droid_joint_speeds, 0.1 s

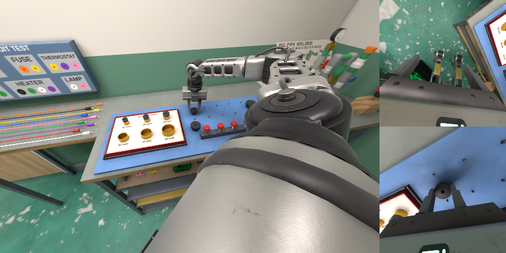R joints 61 83 -74 90 -93 78 -120, 383 -500 802, -1 0 -100, -80 -61 0, 38. L joints 115 40 -86 111 116 -102 74, 360 136 1057, 0 0 -100, 0 -100 0, 110. Torso joints 340. Base. Head -53 46. Camera 88 -65 1215, 42 -56 -72, -80 -60 0

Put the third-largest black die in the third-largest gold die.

[-0.01, 0.01, 0.00, 0.04, -0.04, -0.03, 0.04, 0.99, 0.00, 0.00, 0.00, 0.00, 0.00, 0.00, 0.00, 0.00, 0.000, 0.000, 0.000, 0.00, 0.00, 0.00]
